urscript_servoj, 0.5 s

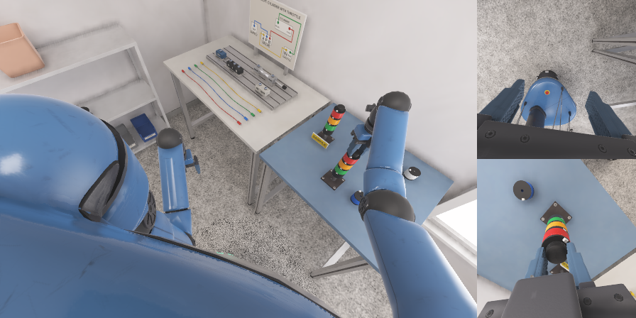R joints -8 51 52 0 -103 157, 696 -125 232, 0 0 -100, -52 86 0, 32. L joints 38 -2 117 0 -113 -170, 342 422 131, 3 1 -100, 74 -67 1, 94. Torso joints 804. Base. Camera 92 35 866, 47 27 -84, 49 -87 0
servoj([-0.1461, 0.8903, 0.9130, -0.0011, -1.8056, 2.7454]) # right
rq_move(167) # right
servoj([0.6711, -0.0373, 2.0449, 0.0054, -1.9779, -2.9754]) # left
rq_move(0) # left
set_torso([0.804])
set_base([0.000, 0.000, 0.0000])

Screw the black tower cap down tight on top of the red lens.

servoj([-0.1462, 0.8899, 0.9126, -0.0004, -1.8051, 2.9282]) # right
rq_move(137) # right
servoj([0.6713, -0.0367, 2.0439, 0.0055, -1.9778, -2.9756]) # left
set_base([0.000, 0.000, -0.0001])
